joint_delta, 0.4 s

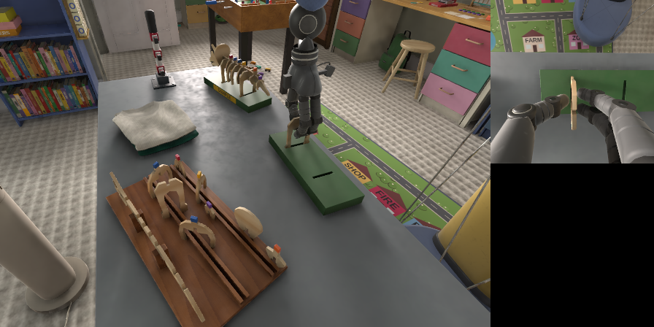R joints 109 44 -126 118 -62 7 65, 633 -238 88, -8 6 -100, -10 99 6, 13, tips 0 -17 176, 15 18 177, -15 19 178. Torso joints 664. Camera 913 324 500, -17 -72 -67, -98 21 2

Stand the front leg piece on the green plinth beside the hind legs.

R507502504503494507502507t500494500i500504501m500502501
